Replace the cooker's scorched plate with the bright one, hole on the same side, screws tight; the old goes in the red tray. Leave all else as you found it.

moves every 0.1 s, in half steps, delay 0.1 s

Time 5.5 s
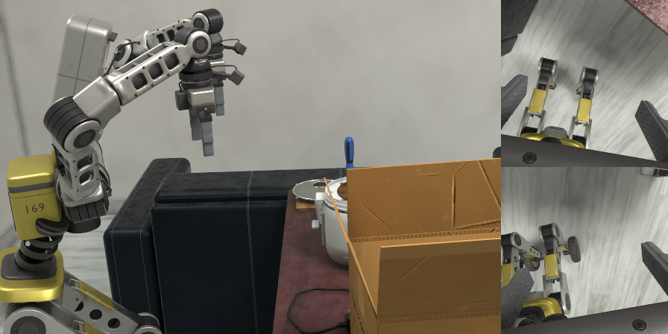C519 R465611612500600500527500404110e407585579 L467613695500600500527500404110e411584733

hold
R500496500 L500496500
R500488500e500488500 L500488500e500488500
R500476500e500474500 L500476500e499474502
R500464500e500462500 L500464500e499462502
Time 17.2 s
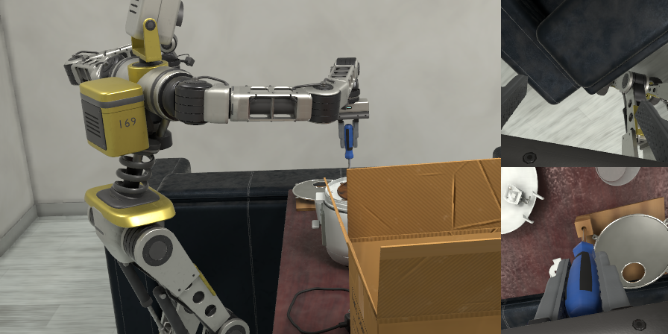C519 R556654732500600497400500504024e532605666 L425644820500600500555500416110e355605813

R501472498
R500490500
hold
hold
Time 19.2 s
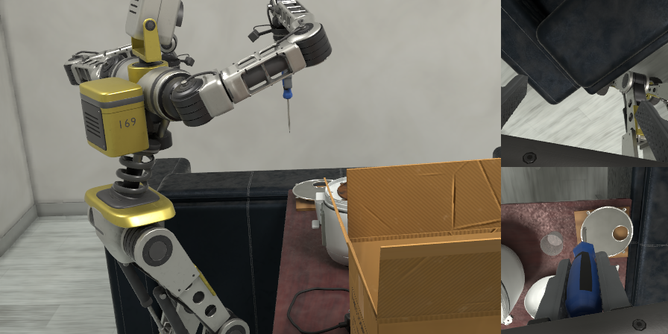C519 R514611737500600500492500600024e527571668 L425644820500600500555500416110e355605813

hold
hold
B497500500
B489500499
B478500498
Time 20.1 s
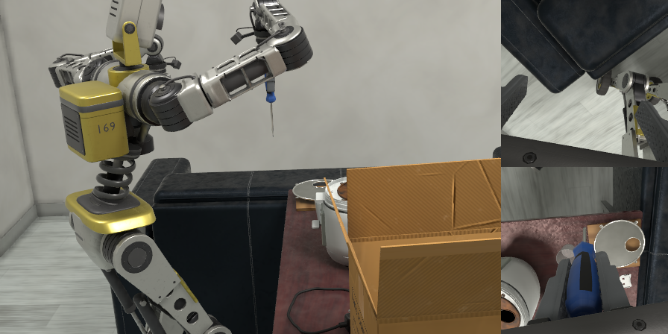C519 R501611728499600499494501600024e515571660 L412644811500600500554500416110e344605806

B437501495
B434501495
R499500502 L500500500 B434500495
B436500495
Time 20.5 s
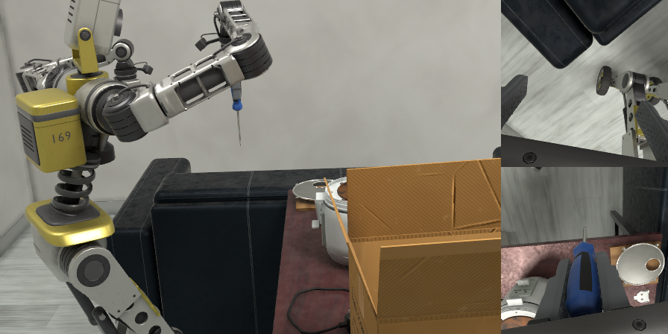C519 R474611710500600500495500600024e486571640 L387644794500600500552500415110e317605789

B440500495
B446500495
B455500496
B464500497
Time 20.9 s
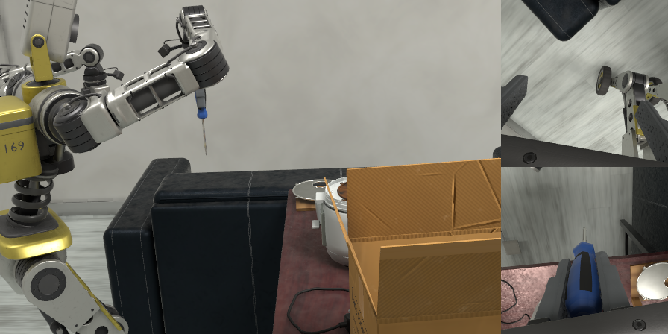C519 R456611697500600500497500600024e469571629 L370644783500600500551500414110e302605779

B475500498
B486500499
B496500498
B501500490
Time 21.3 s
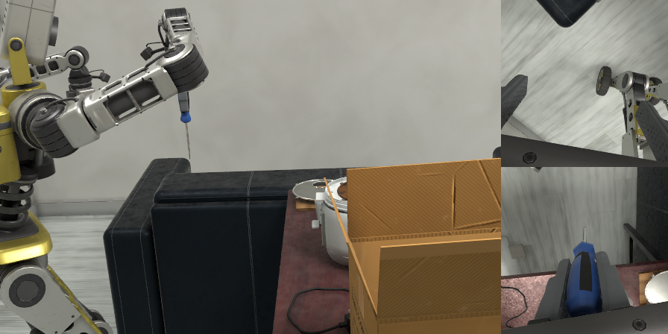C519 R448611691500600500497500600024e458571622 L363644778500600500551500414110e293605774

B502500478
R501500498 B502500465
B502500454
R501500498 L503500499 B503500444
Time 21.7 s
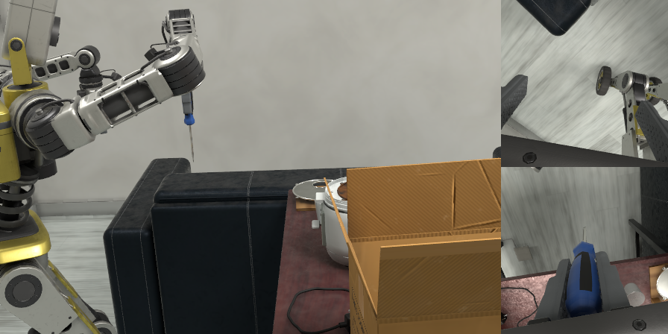C519 R452611682500600500507500600024e455571612 L376644777500600500542500409110e306605779

B503500436
B503500430
R501498498 B504500426
L500500500 B504500423
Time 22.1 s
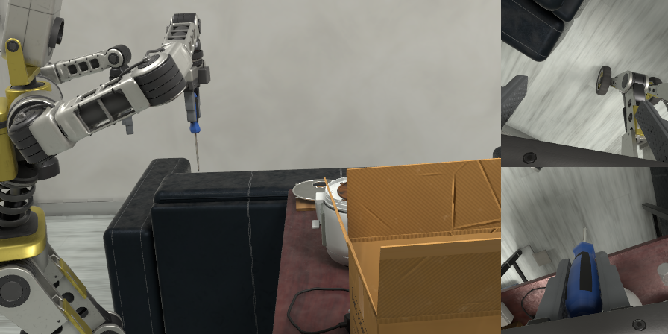C519 R456611665499600500525500597024e448571597 L398644771500600500526500403110e325605785

L502500501 B504499423
B504499425
B504500429
B504500434
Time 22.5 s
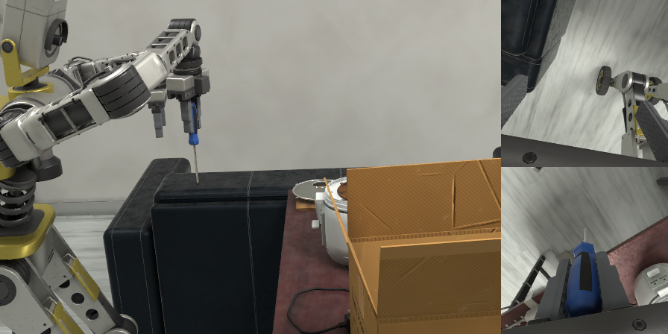C519 R457611641499600500546500589024e434571577 L424644757500600500503500400110e357604788

R499500502 B504500442
B503500452
B502500463
L497500501 B501500475
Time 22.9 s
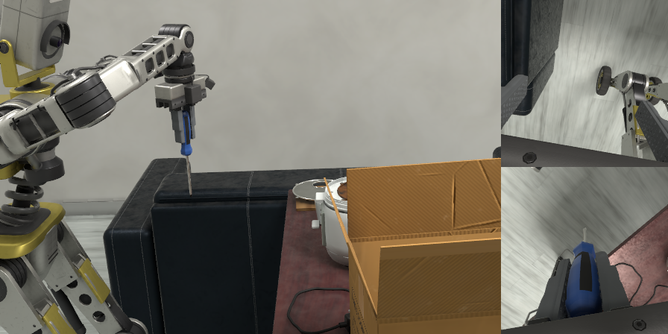C519 R454611624499600500560500580024e420571564 L441644745500600500486500401110e382604786

R499500502 L497500501 B501500488
R501500503 B503500498
L499500502 B510500504
B520500508
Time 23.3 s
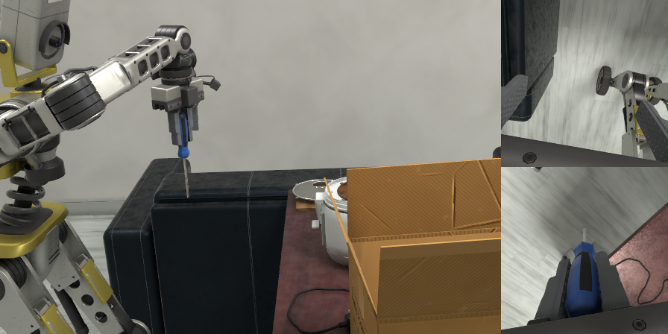C519 R454611621500600500562500578024e416571562 L444644742500600500483500401110e388605784

B531500511
B541501514
B550501517
B556501520
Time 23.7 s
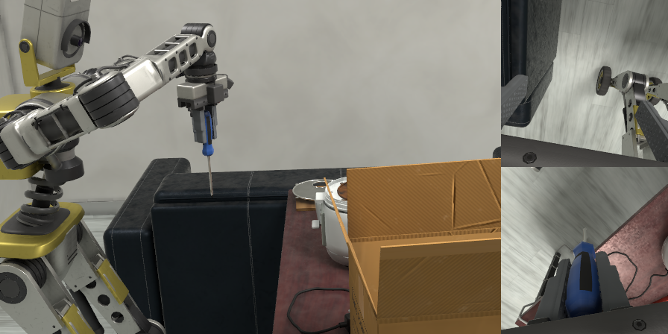C519 R470611623500600500560500580024e431571562 L456643743500600500487500401110e396605783

R502500501 B561501522
L499500502 B565501524
B567501524
B568502524
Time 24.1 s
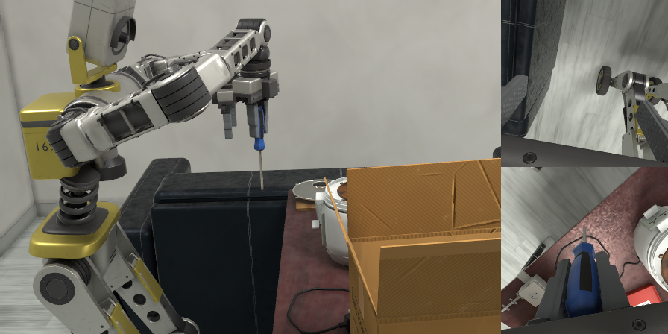C519 R503611627499600500553500585024e472571564 L479644746500600500495500400110e418605782

B567502524
R499500502 B564502524
B560501522
B555501520
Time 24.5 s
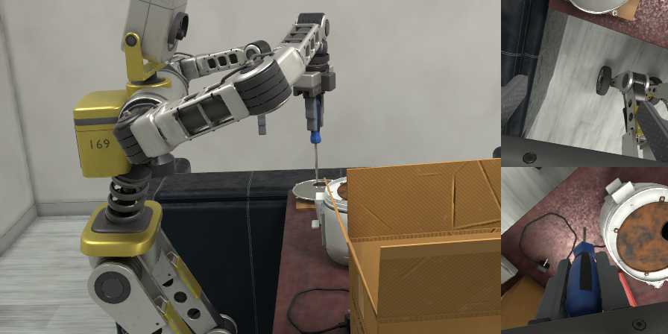C519 R529611633499600500548501588024e498571567 L498644751500600500501500400110e433605782

B547501517
L501500498 B539501514
R496498499 B530500511
L498500499 B520500507
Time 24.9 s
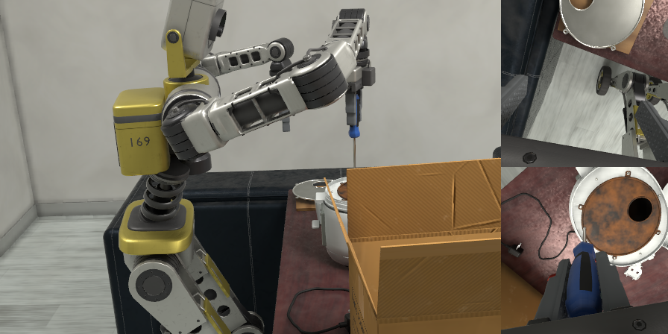C519 R550611639499600500543501590024e524571572 L513644754500600500506500400110e448605783

B509500503
hold
hold
hold
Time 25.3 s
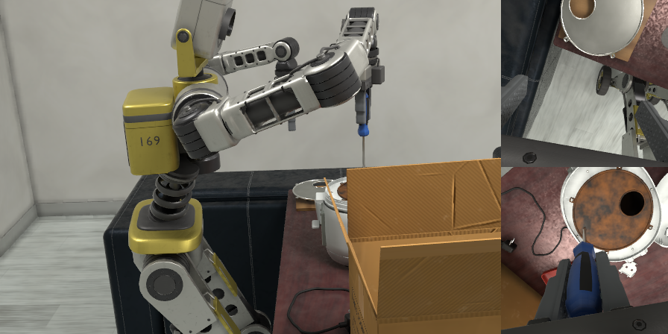C519 R553611640499600500543500590024e530571573 L516644755500600500507500400110e451605783

hold
hold
hold
R492500527
R482500557
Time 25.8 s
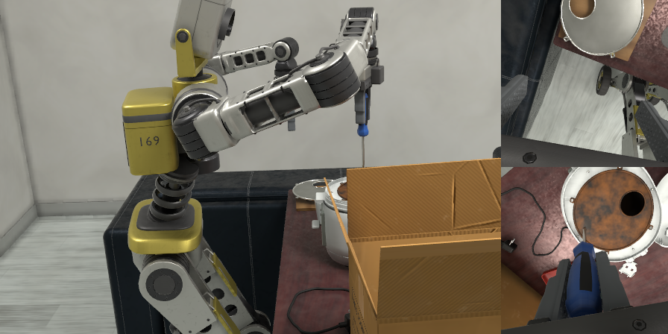C519 R553611640499600500543500590024e530571573 L516644755500600500507500400110e451605783

R474500584
R470500597501500498500
R467504599
R471510587
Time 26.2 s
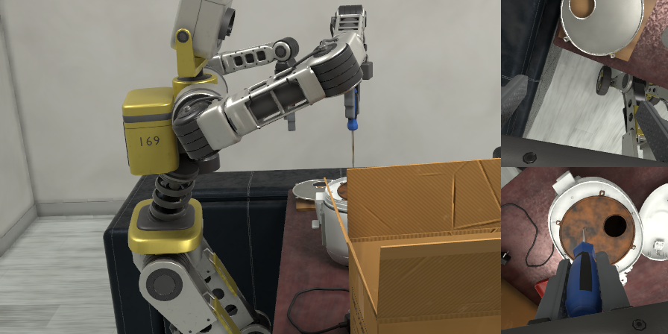C519 R548611656500600499543501590024e533568587 L516644755500600500507500400110e451605783

R480522557498498499500
R492532525494498500500
R498524506
hold
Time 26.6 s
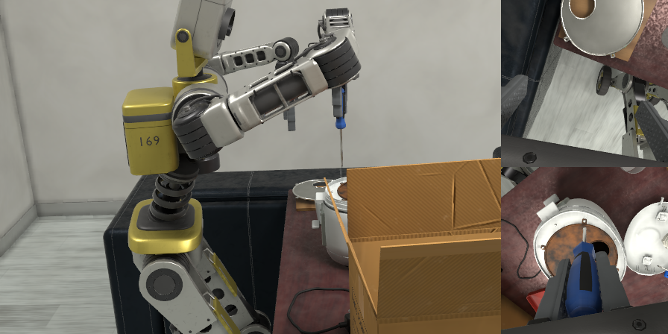C519 R543615669500600497542503591024e534568599 L516644755500600500507500400110e451605783

hold
hold
R500512500
R500526500499502502500
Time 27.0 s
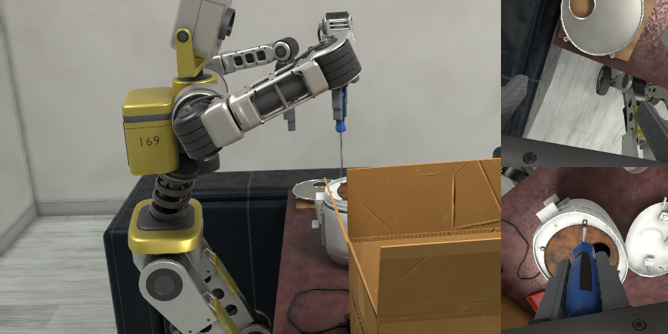C519 R543617669500600497542503591024e534569600 L516644755500600500507500400110e451605783

R500530500
R500524500
R498514499
hold
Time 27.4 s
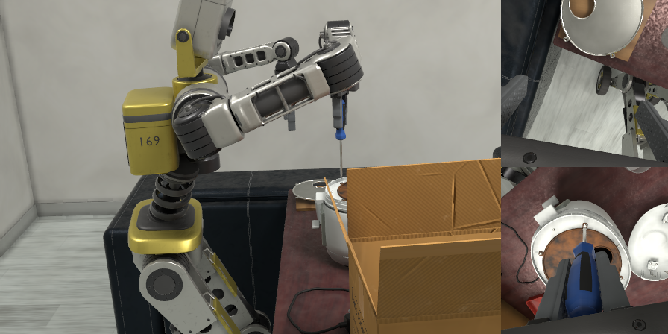C519 R543623669499600496542504590024e536572599 L516644755500600500507500400110e451605783

R500500500
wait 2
R500502500
R502504501501498498500
R502506501
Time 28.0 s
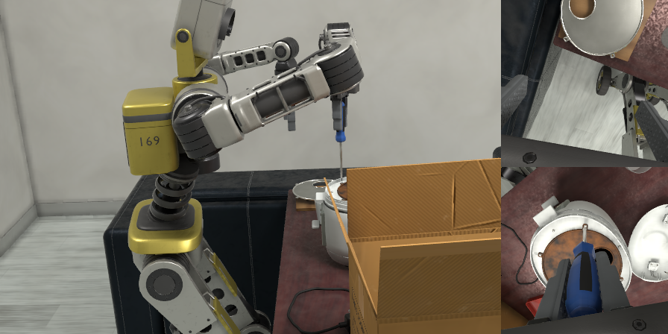C519 R543623669499600496543504590024e536572599 L516644755500600500507500400110e451605783

R500506500
R500508500
R500508500
hold
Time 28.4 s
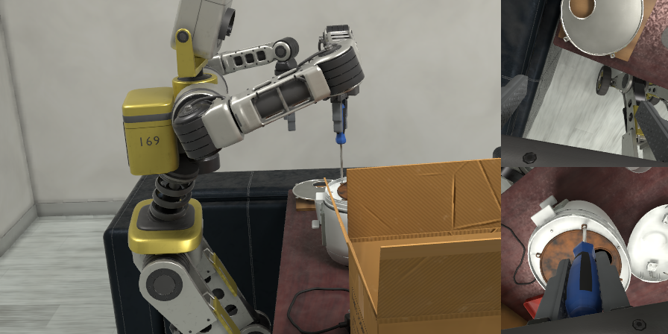C519 R543624669500600497542503591024e536572599 L516644755500600500507500400110e451605783

hold
R500508500500486500500
R501508498502474501500
R501508490508480500500
R501508484513488500500
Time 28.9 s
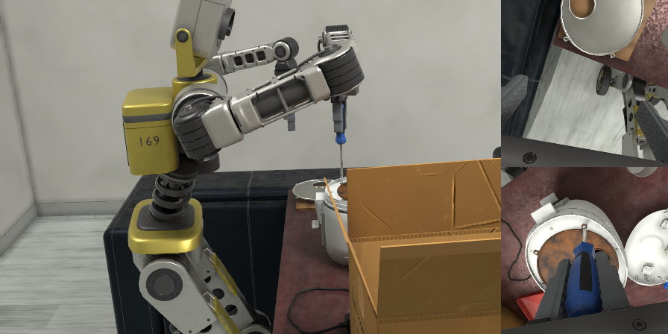C519 R543624669500600498531502595024e536573597 L515644755500600500507500400110e451605783

R500508487511472499500
R499508497503448499500
R500508508492432500500
R499508516485424500500
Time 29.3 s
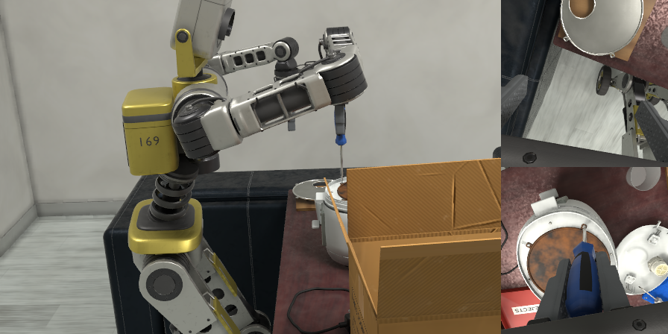C519 R543624667501600504511496599024e537575593 L516644755500600500507500400110e451605783

R499508510490408499500
R499508502498394499500
R499508496502386501500
R499508496500384500500
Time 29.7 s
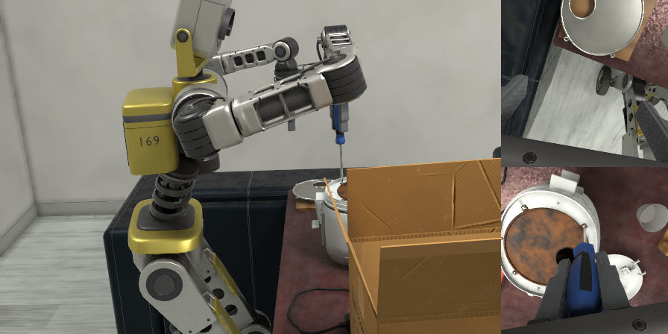C519 R543624669502600498448503585024e537577598 L516644755500600500507500400110e451605783

R499506497498384499500
R499506497498384499500
R499506496497384501500
R499506496497386501500
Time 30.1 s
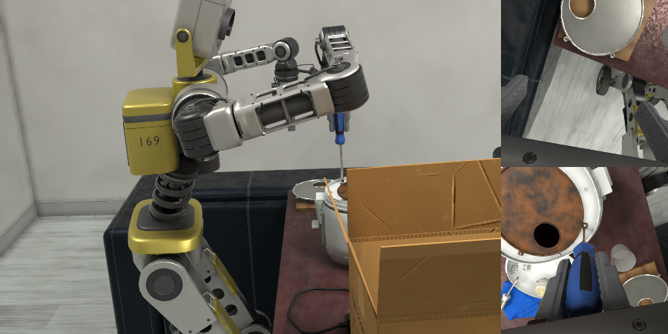C519 R543624668503600500402503517024e538581597 L516644755500600500507500400110e451605783

R501506496497386501500
R501506496500384500500
R503506497500384500500
R503506497498384499500e502510501
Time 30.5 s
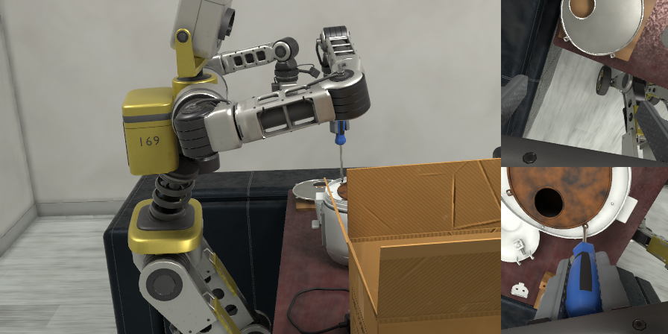C519 R543624668502600503429503430024e539585596 L516644755500600500507500400110e451605783

R504506499498384499500e498490499
R504506499498384499500
R504506499498384499500
R504506499498384499500
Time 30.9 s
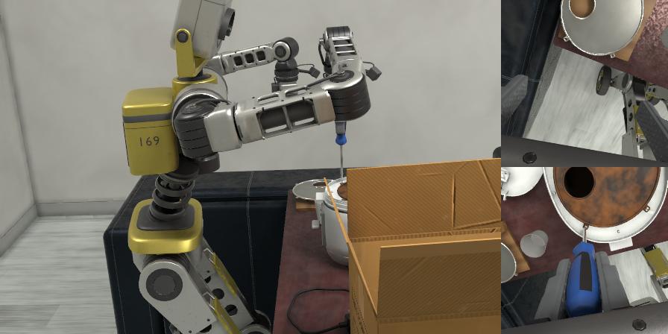C519 R543624667500600503495503400024e539584595 L515644755500600500507500400110e451605783

R504506501500386500500e498490499
R504506501500388500500
R501506503501400498500
R501506503501420498500
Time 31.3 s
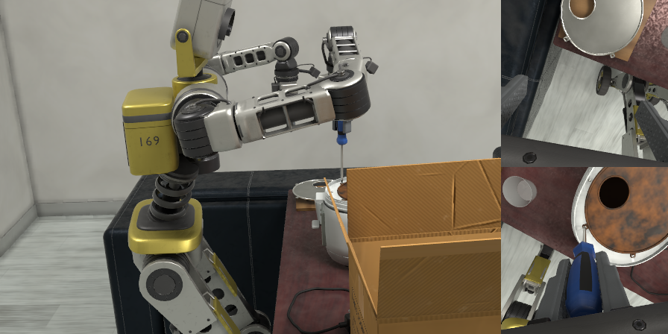C519 R544624667498600502571503430024e539584596 L516644755500600500507500400110e451605783

R501506503501454498500
R502506501500482500500
hold
hold
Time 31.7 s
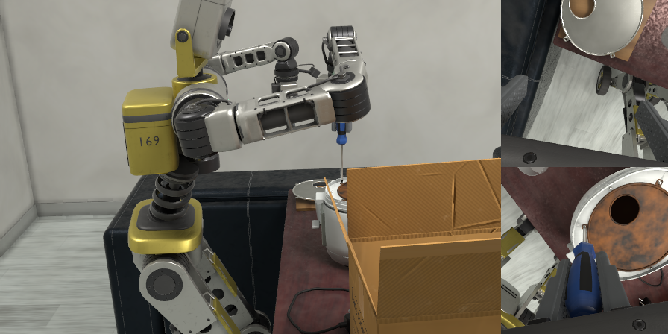C519 R544624668498600501592503461024e539585597 L516644755500600500507500400110e451605783

R502500501501512498500
R502494501500526500500e497484497
R500494500498552499500
R499496502498576499500
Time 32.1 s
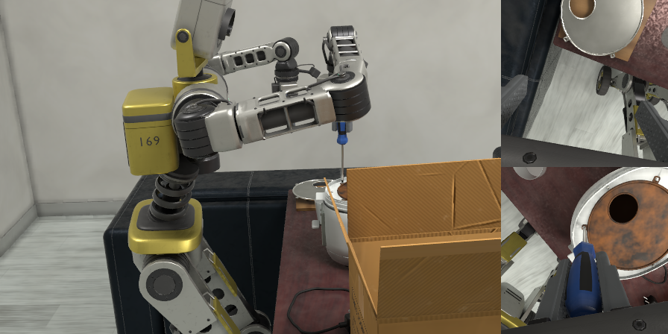C519 R544624668498600501588503453024e539584597 L516644755500600500507500400110e451605783

R499498502497594501500
R500498500497604501500
R499500502498606499500
R499500502498608499500
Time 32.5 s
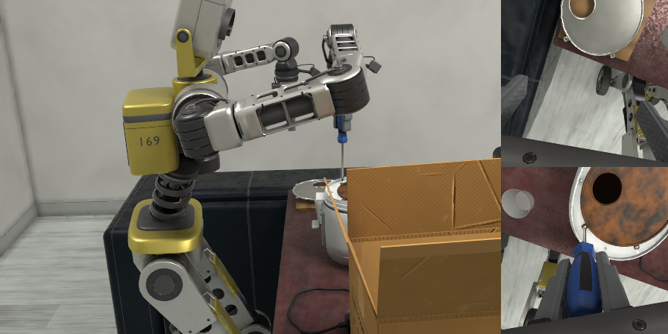C519 R544623668498600500541501409024e538581597 L516644755500600500507500400110e451605783

R499500502498608499500
R499500502498608499500
R499500502498608499500
R500500500498608499500e493476502
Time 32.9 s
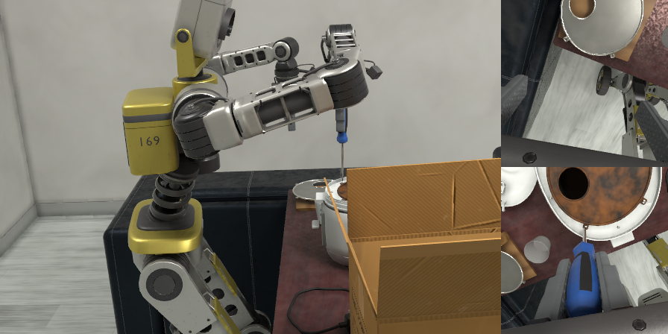C519 R544623668499600500463500407024e538578597 L516644755500600500507500400110e451605783

R499500502498608499500
R499498502496608499500
R499500502496608499500
R500500500499608497500
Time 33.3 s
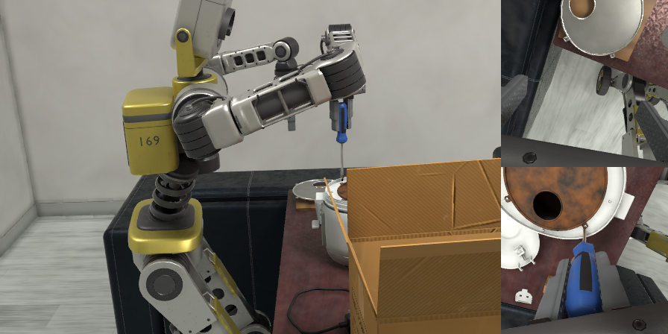C519 R544623669499600499407499462024e536573598 L516644755500600500507500400110e451605783

R500500500499608497500e489474503
R497498501499608497500
R499498504497608497500
R499500502497606495500
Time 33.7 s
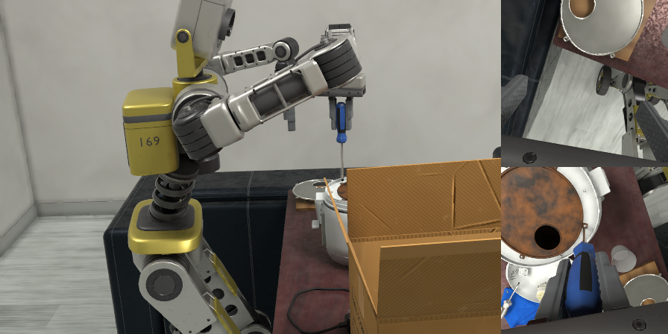C519 R544623669499600498409500541024e534568598 L516644755500600500507500400110e451605783

R500500500499608496500
R498500499499608496500
R497500501499608497500
R499500502499606497500e483470507
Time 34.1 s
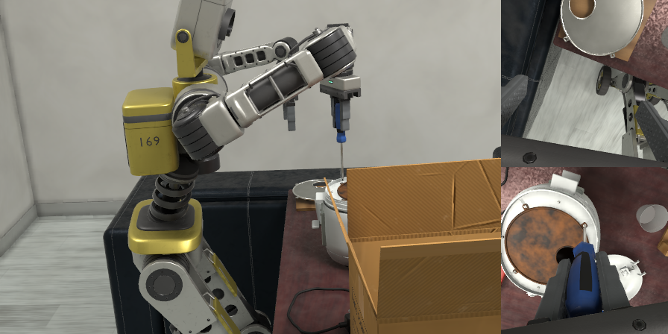C519 R544623669500600497466503594024e531563600 L516644755500600500507500400110e451605783

R500500500501596496500
R500502500501580496500
R501504498501548498500
R500504500500518500500
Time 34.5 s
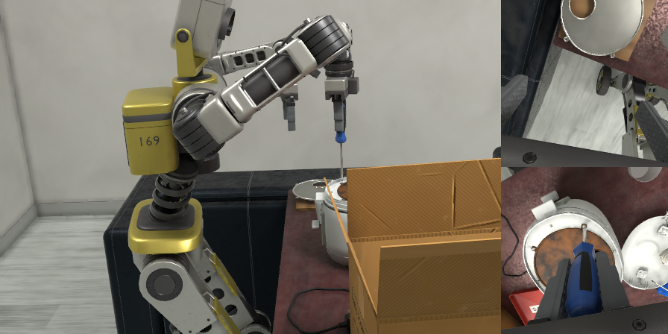C519 R544624669500600497535503594024e528558601 L516644755500600500507500400110e451605783

R500506500
R500508500
R500508500
hold
hold
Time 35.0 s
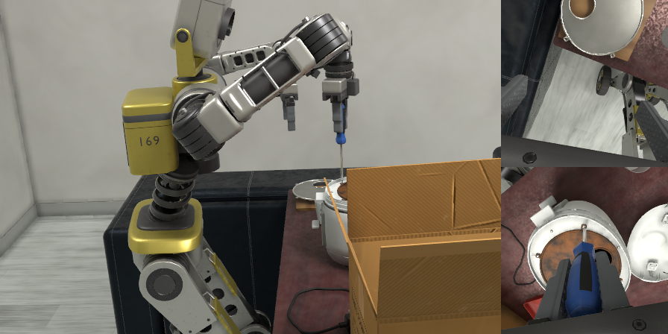C519 R543624669500600497542503591024e528557601 L516644755500600500507500400110e451605783

R500508500499492502500
R501508498500486500500
R500508492506490500500
R499508483513490500500
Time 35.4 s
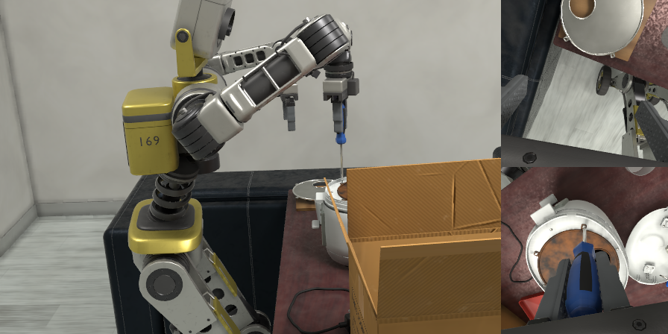C519 R543624669500600499537501593024e529558599 L515644755500600500507500400110e451605783

R500508485511464499500
R499508496503434499500
R500508508492422500500
R500508515485420500500
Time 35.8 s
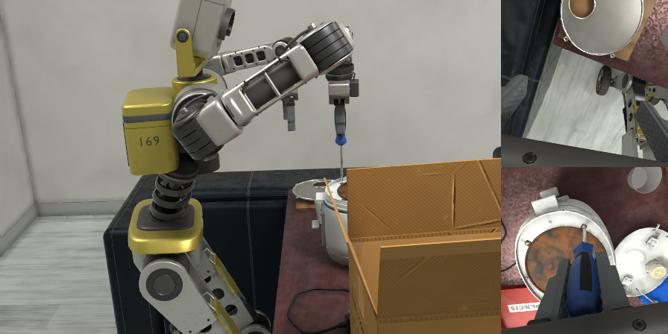C519 R543624667500600503506497600024e530560595 L516644755500600500507500400110e451605783

R499508510490408499500
R497508501498394499500
R499508496502388501500e512524487
R499508496500388500500e510522488
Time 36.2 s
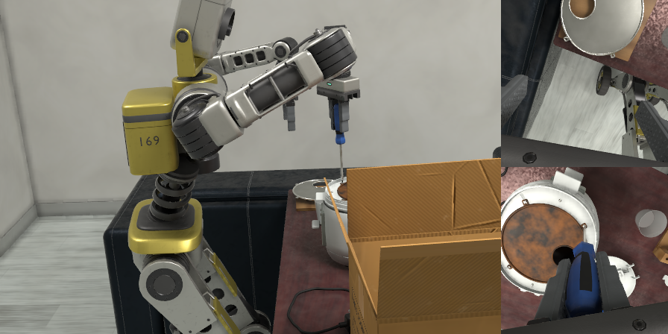C519 R543624669502600499433502574024e533565598 L516644755500600500507500400110e451605783

R499508497498386499500e511524491
R499508496497386501500e511526491
R501508496499388502500
R501508496499388502500
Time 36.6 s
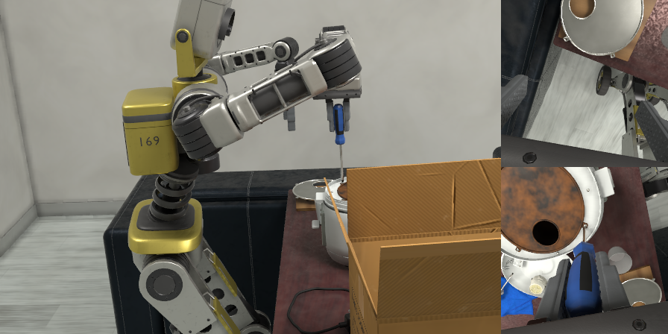C519 R543624668503600500401503511024e534568597 L516644755500600500507500400110e451605783

R501508496498386499500
R501508496498386499500
R503508497498386499500
R503508497500386500500
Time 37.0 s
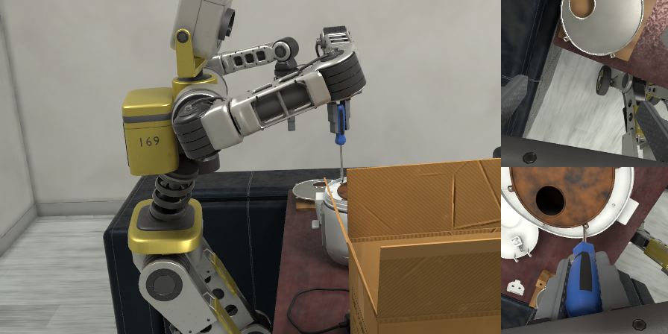C519 R543624668502600502424503435024e536574595 L516644755500600500507500400110e451605783

R503506497500388500500e506520494
R503506499498388499500
R504506499498386499500
R504506501498386499500
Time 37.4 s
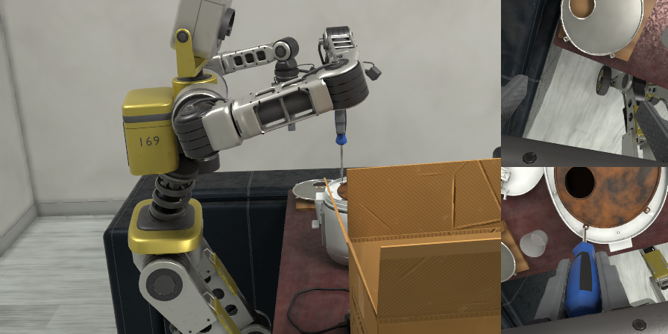C519 R543624667501600503497503400024e538578594 L516644755500600500507500400110e451605783

R504506501498388499500
R502506501500390500500
R502506501500402500500
R502506501500420500500
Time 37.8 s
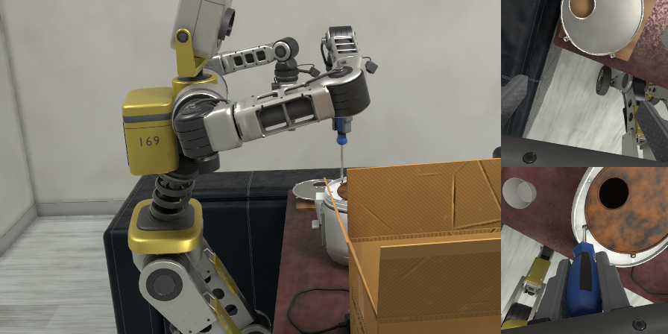C519 R544624668499600502570503428024e539582596 L516644755500600500507500400110e451605783

R502506501500452500500
hold
hold
R502506501500498500500
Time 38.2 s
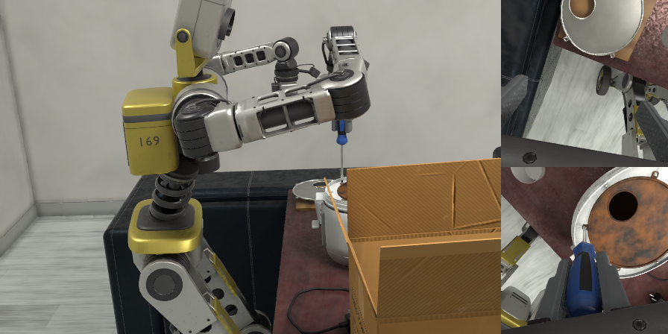C519 R544624668498600502587503451024e539584596 L516644755500600500507500400110e451605783

hold
hold
R500500500498510499500
R500494500498526499500
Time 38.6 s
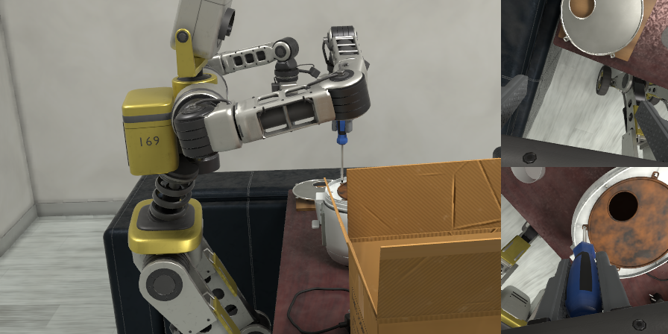C519 R544624668498600502587503450024e539584596 L516644755500600500507500400110e451605783

R500494500500552500500e497484497
R500496500500576500500
R499498502497596501500
R499500502497610501500
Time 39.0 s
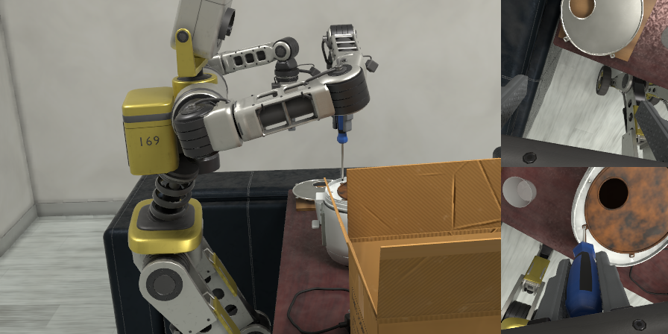C519 R544623668498600501548502412024e538581596 L516644755500600500507500400110e451605783

R499500502497616501500
R500500500496616501500
R499500502496616501500e492474504
R499500502496616499500
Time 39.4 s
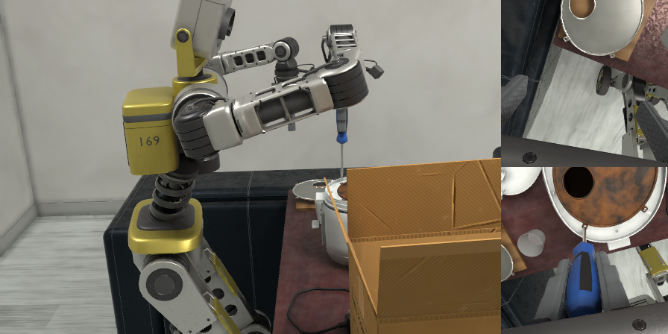C519 R544623668498600500475499403024e538578597 L516644755500600500507500400110e451605783

R499498502499618497500
R499500502499618497500
R499500502496616499500
R499500502496616499500
